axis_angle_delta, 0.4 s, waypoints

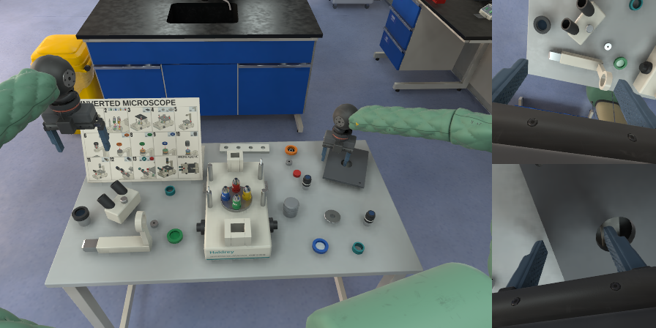R 902 -202 30, 0 -1 -100, -38 -93 1, 73. L 670 585 338, 0 0 -100, 0 -100 0, 110. Camera -24 206 950, 71 -5 -71, -6 -100 2

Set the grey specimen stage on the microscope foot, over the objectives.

right position: 0.0 0.0 0.1; rotation: 0.03 -0.99 0.10 0.1; gripper: 4.2
left position: 0.0 0.0 0.0; rotation: 0.60 -0.76 0.24 0.1
